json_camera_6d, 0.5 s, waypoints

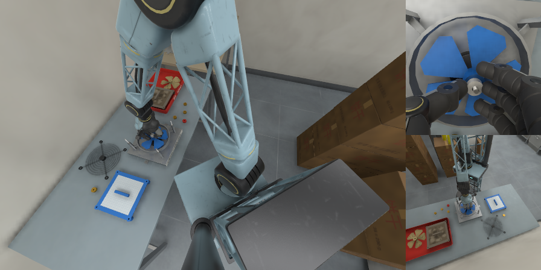R -298 -3 800, -13 45 88, -94 -33 3, 17, tips 0 -19 175, 30 12 177, 0 21 179, -30 12 177. Camera 804, 0 -49 -87
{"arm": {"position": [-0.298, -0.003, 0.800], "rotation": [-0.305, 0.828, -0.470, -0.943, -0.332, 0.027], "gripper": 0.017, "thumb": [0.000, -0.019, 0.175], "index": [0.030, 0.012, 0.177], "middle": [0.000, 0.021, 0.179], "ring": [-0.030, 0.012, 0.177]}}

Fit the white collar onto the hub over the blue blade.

{"arm": {"position": [-0.299, -0.004, 0.800], "rotation": [-0.305, 0.828, -0.471, -0.943, -0.332, 0.027], "gripper": 0.019, "thumb": [0.000, -0.020, 0.176], "index": [0.030, 0.013, 0.176], "middle": [0.000, 0.022, 0.179], "ring": [-0.030, 0.013, 0.176]}}
